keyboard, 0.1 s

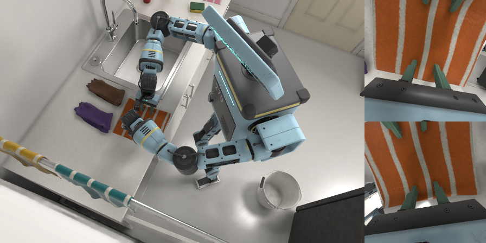R -96 1245 649, -8 97 -21, -95 -1 32, 40. L -137 1247 522, 4 99 13, 95 1 -32, 43. Base. Camera 2173, 7 90 43, 100 -7 0

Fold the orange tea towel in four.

L> f1
